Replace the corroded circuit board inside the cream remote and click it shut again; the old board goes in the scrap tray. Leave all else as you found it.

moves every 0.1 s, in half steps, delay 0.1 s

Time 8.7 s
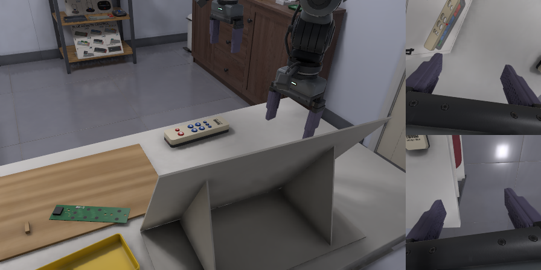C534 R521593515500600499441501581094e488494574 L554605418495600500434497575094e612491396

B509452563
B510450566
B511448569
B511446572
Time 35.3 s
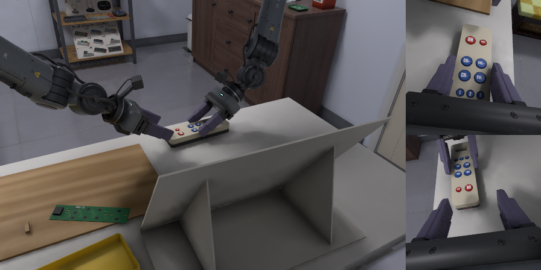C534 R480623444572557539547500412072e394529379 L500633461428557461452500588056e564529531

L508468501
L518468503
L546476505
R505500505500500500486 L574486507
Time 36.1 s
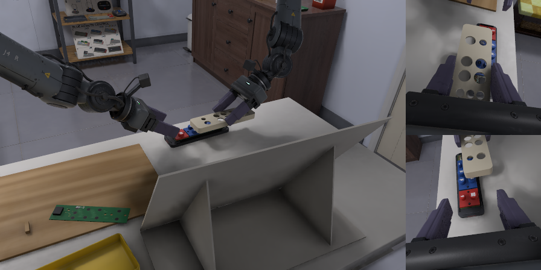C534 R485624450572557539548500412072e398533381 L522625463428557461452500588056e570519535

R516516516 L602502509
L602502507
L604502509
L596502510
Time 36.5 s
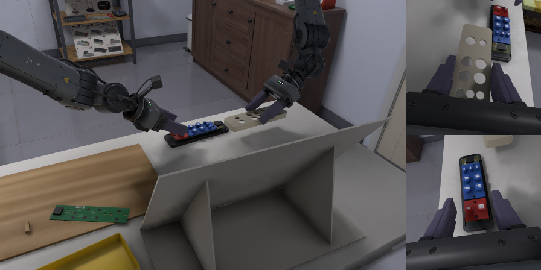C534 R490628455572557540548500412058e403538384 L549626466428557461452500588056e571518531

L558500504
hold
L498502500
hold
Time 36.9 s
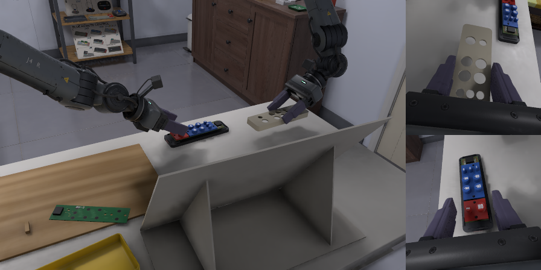C534 R490627455572557540548500412058e403538384 L559626466428557461453500588056e570519528

R502502500
R506510503
R509520507498502502500
R507524507
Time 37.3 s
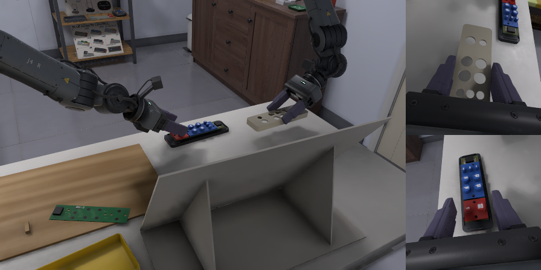C534 R491629455572557539548500412058e404540385 L559626466428557461452500588056e570519528

R501520504500500500500
hold
hold
hold
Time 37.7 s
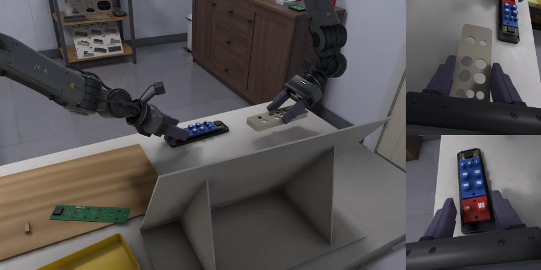C534 R491632456572557539548500412058e405541386 L559626466428557461452500588056e570519528

R500502498500500500496
hold
R500500500
hold
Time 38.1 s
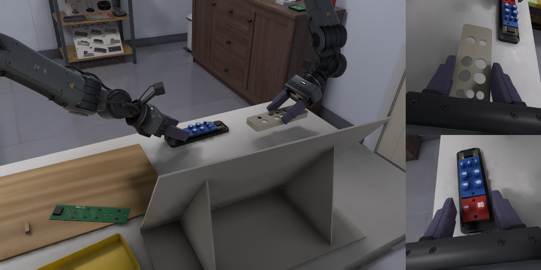C534 R491633455572557539548500412058e405541386 L559626467428557461452500588056e570519528

hold
R500500500500500500496
hold
R500500500500500500496
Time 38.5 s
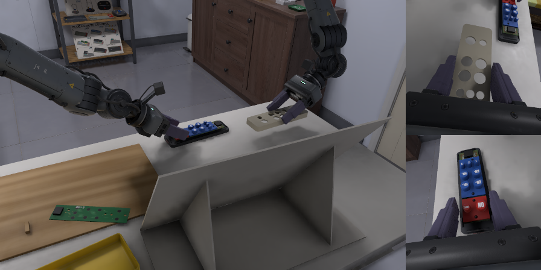C534 R491632456572557539548500412050e405541386 L559626467428557461452500588056e570519528

hold
R500500500500500500496
hold
R500500500500500500496
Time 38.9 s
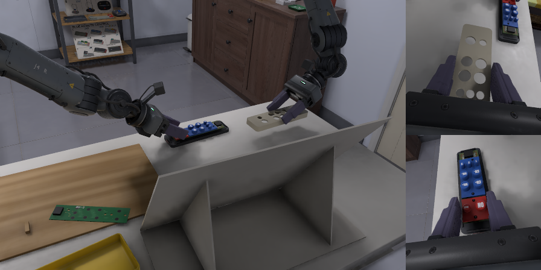C534 R491632456572557539548500412042e405541386 L559626467428557461452500588056e570519528

hold
R500500500500500500496
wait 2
R500490500
R502478498
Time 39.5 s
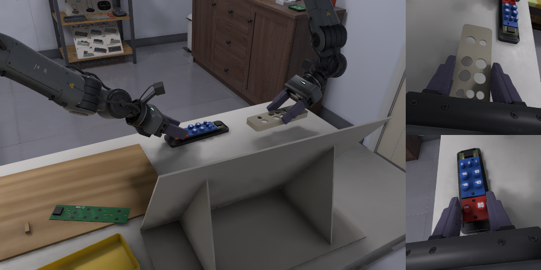C534 R491632456572557539547500412041e404541386 L559626467428557461452500588056e570519528

R506476487
R512480471 L500500500
R522490449
R528502429
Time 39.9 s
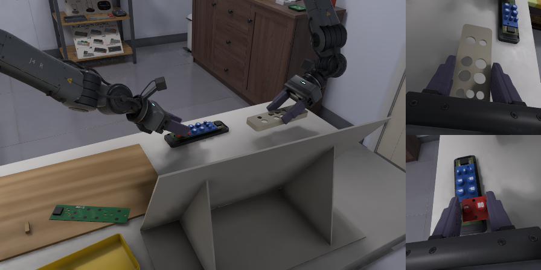C534 R493628451572557539547500412041e404538383 L559626467428557461452500588056e570519529

R529512425
R526518435
R518524460
R509528481
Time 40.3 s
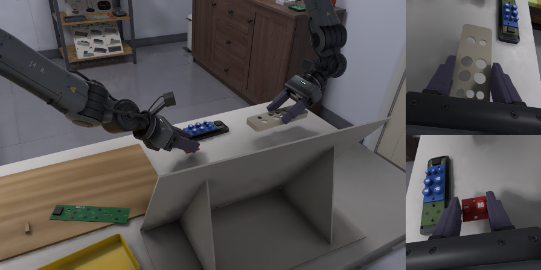C534 R499631436572557539548500412041e407535380 L559626466428557461452500588056e570519529

R503528494
R500524500500500500513
R500514500
R500506500
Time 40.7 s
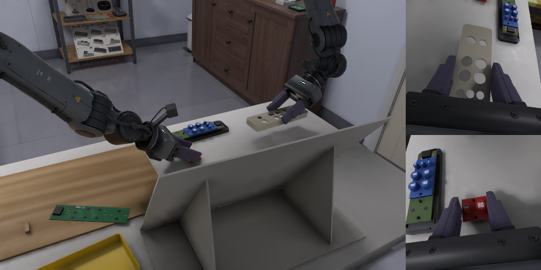C534 R500636435572557539548500412041e409538382 L559626467428557461452500588056e570519529

hold
hold
hold
hold
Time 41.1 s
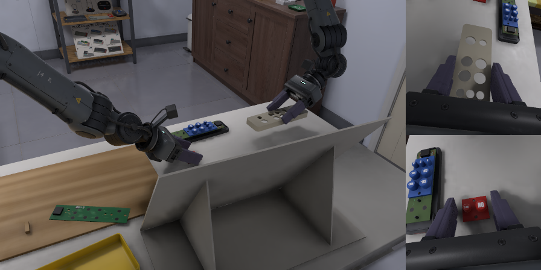C534 R500637435572557539548500412054e409538382 L559626467428557461452500588056e570519529

hold
R500482500
R500464500500500500504
R501458506
R503460521
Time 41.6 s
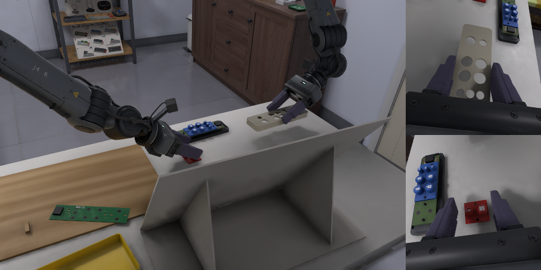C534 R500630436572557539548500412054e407535379 L559626466428557461452500588056e570519529

R508470546
R512482568
R516490583500500500500e525528522
R516498587
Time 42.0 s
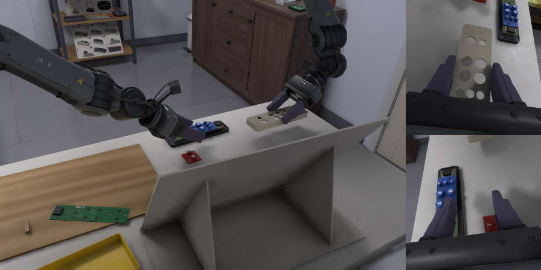C534 R502626449572558539548500412058e409538382 L559626467428557461452500588056e570519528

R513506577
R507514564
R505510535
R503504510
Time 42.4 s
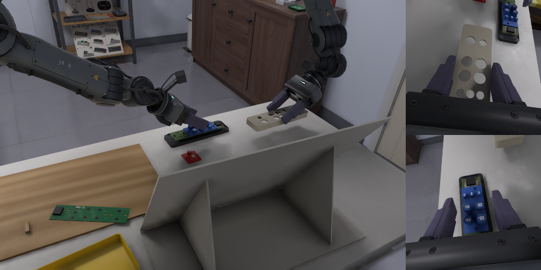C534 R504627463572557539548500412058e413544388 L559626467428557461452500588056e570519528

hold
hold
R508510503
R514520504
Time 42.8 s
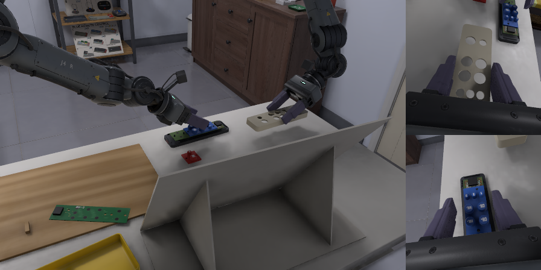C534 R505629463572558539548500412058e414545389 L559626467428557461452500588056e570519528

R512522504
R502518502
R498512500
hold
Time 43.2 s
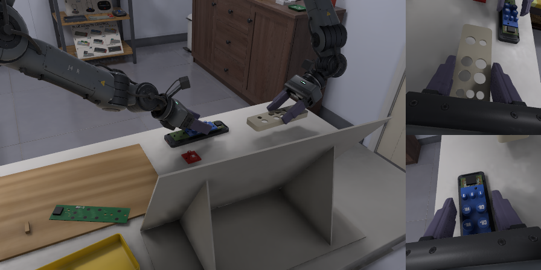C534 R506633463572557539548500412058e416547391 L559626467428557461452500588056e570519528

hold
R500498500500500500496
hold
R500500500
hold
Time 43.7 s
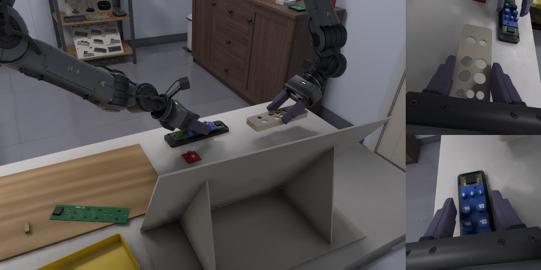C534 R506632463572557539548500412058e416547391 L559626467428557461452500588056e570519528

hold
R500500500500500500496
hold
R500500500500500500496
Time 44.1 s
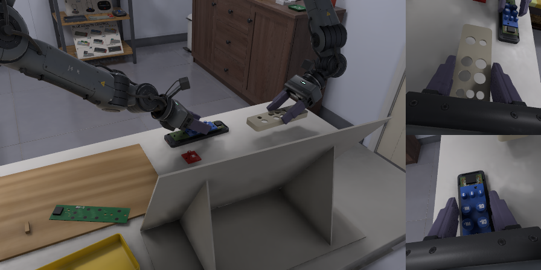C534 R506632463572558539548500412050e416547391 L559626467428557461452500588056e570519528

hold
R500500500500500500496
hold
R500500500500500500496
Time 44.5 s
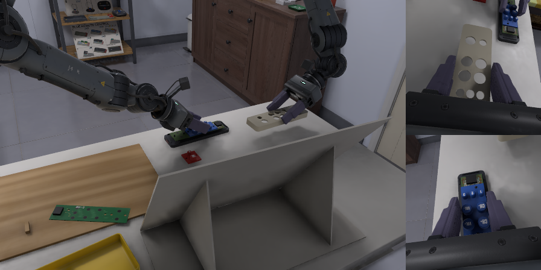C534 R506632463572558539548500412042e416547391 L559626467428557461452500588056e570519528

hold
R500500500500500500496
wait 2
R500490500
R502478498
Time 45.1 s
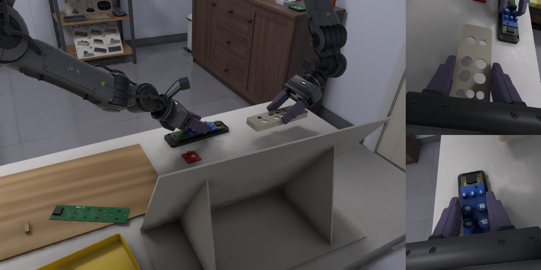C534 R506632463572558539548500412041e415547391 L559626467428557461452500588056e570519528

R508476489
R516480476
R529490452
R540502435
